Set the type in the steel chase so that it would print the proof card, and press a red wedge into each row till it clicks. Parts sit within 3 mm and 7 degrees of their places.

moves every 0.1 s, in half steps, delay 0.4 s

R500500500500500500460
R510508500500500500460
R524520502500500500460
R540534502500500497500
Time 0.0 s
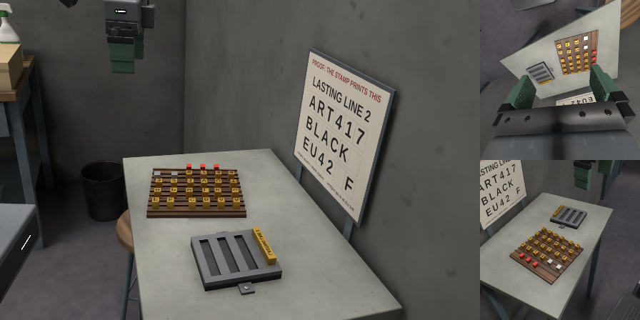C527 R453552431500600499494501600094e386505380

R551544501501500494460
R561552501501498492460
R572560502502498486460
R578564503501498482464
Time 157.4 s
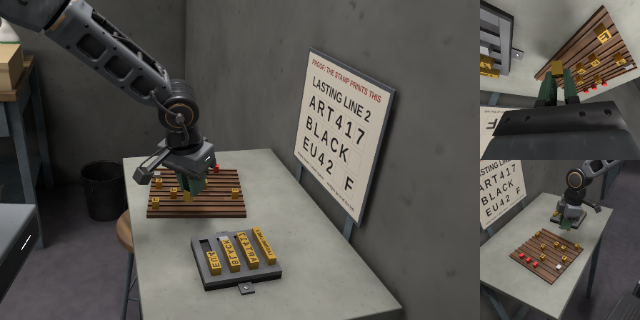C527 R485611424513597522414500551015e413514388

R515500453507460500500
R513498452506460498500
R512500453508460497500
R513500452509462498500
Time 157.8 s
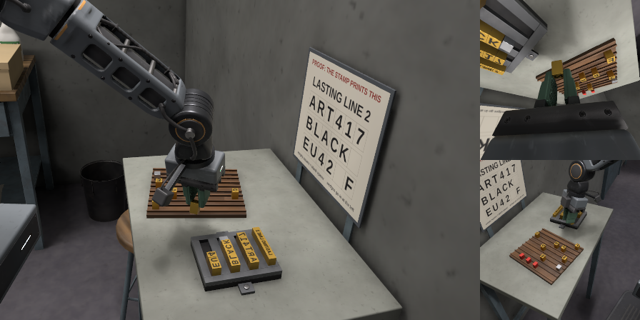C527 R487611416505596527404498527015e417516384

R513504452509462498500
R513508455510464497500
R510512467506478498500
R507516482502492499500
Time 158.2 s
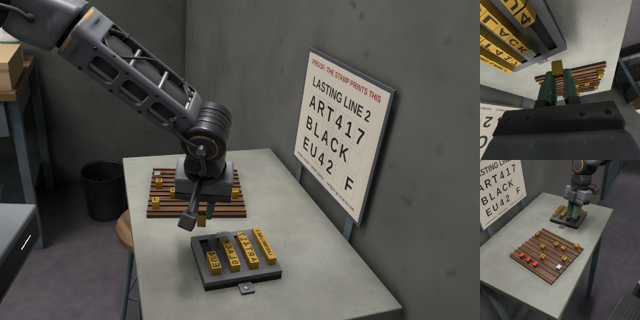C527 R490611405496594533400498494015e422518380

R502512493
hold
R500498500500500500500
hold
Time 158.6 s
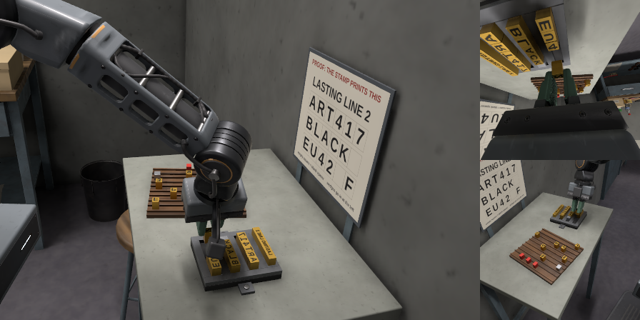C527 R493612396489592537404500471015e427521375

R500500500
hold
hold
hold
R500512500
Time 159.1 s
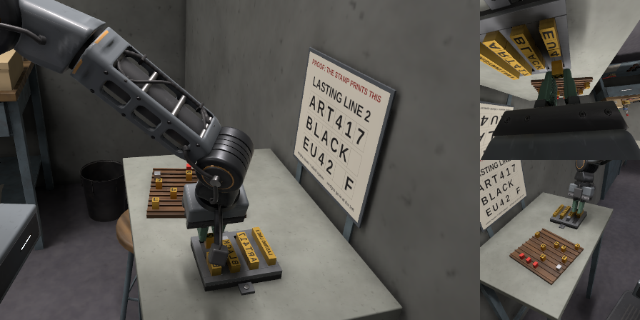C527 R493614395489592537405500470015e428522375

R502526499500500503500
R502530499
R502524496
R500518497
R500514497
R502508499
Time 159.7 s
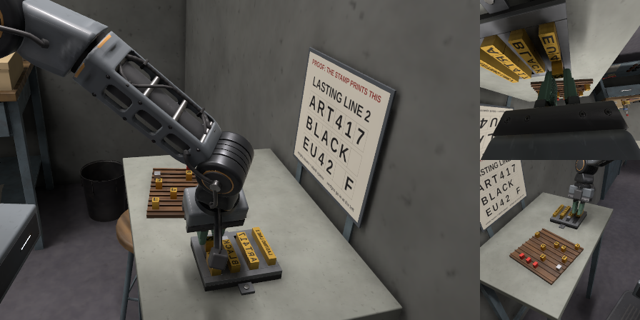C527 R493617395488592537405500470015e429523375

hold
hold
R502504499500500500510
R502504499500500500508
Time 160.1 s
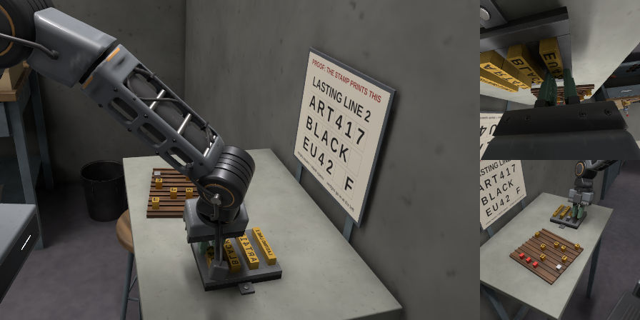C527 R494621394487592537404499470015e431525375

hold
hold
hold
hold
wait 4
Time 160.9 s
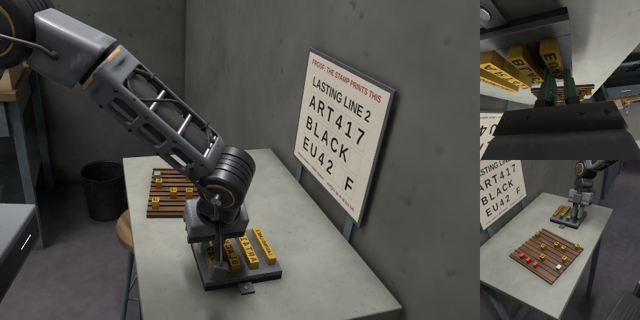C527 R494621394487592538405499470015e431525375

hold
hold
R497480502
R495462509498502501500
R488462527496516501500
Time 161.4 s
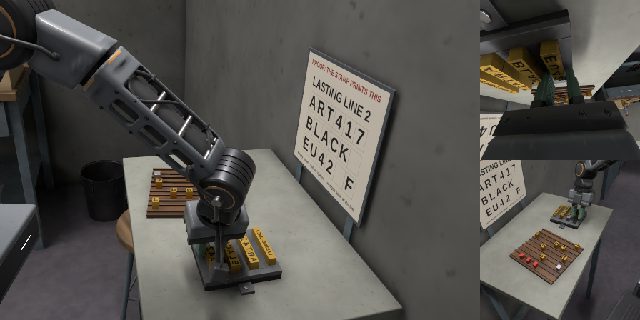C527 R494621394487592537404499470023e432525375

R483478543491530502500
R479488551490536503500
R479494551490538503500
R479498551491540502500
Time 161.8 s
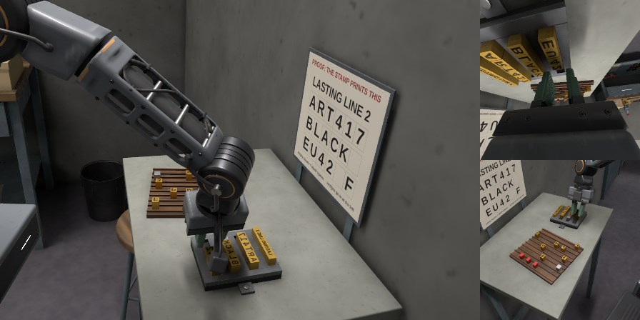C527 R493616396488592537404498472023e430524375

R479500551493540500500
R479500551493540500500
R479500551494540499500
R478500550494540499500
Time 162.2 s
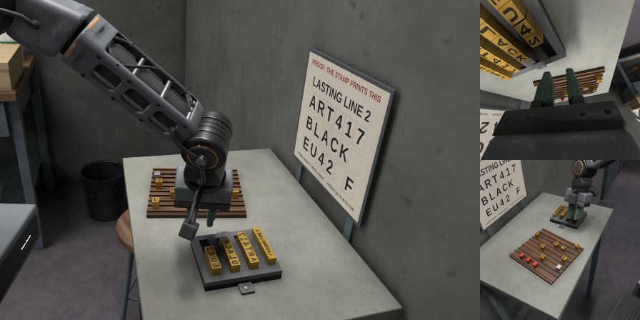C527 R489614406496595532400496499023e423519380

R479500549494540499500
R479500549496540498500
R479500549498540497500
R477500548499540498500
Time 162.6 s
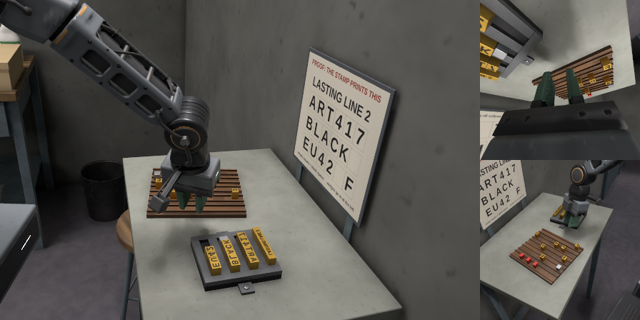C527 R485614417505596527404497528023e417516385

R477498548500540497500
R477498548500540497500
R477498545501540494500
R477498545501540494500
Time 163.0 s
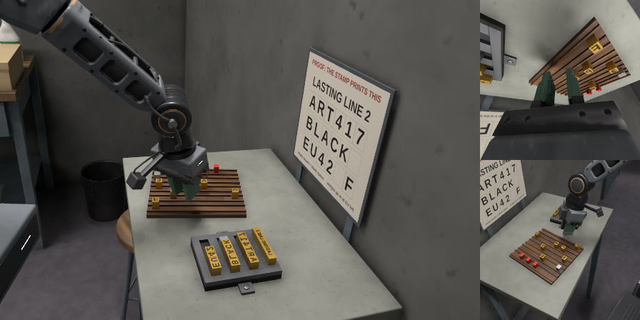C527 R480614428514597521416500555023e412514389

R477498545504540495500
R477498545505540494500
R477500545505540494500
R474500545505540494500
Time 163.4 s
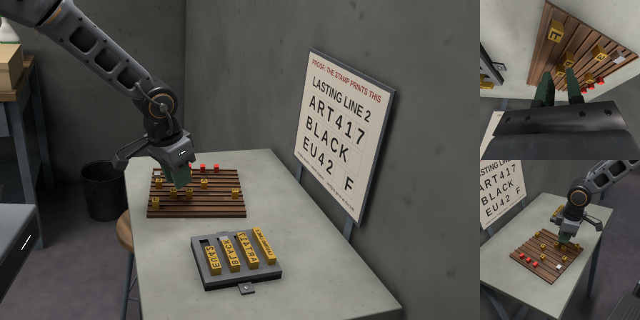C527 R475614438523596515436503577023e409513393

R474500545505540494500
R474502545507540492500
R476506544508538491500
R482512532506524495500
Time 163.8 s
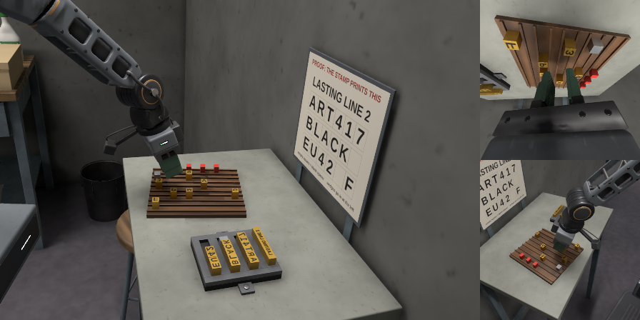C527 R470613448531594510460503592023e405513398

R489514519
R495510506
R498504501
hold
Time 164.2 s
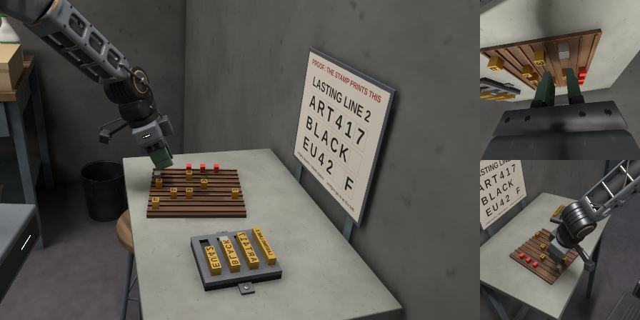C527 R465614457539592505486501599023e403514404

hold
hold
R500516500
R501530502
R501530502
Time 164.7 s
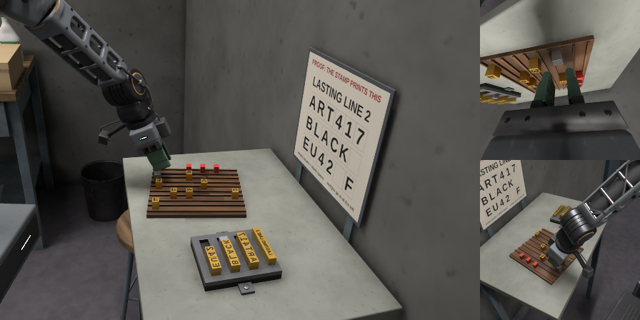C527 R464616458539592505488500599023e403515406

R501520502
hold
hold
hold
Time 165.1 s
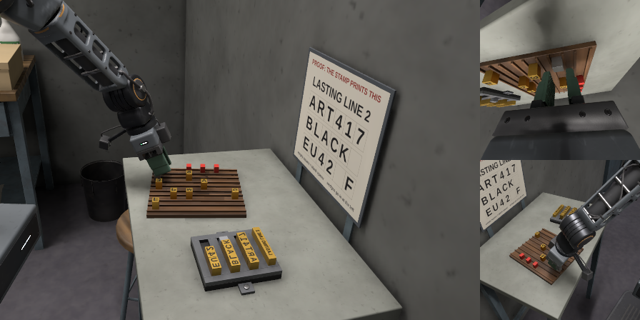C527 R464620459539592505488500599023e405517407

R499500498500500500477
hold
R500500500
hold
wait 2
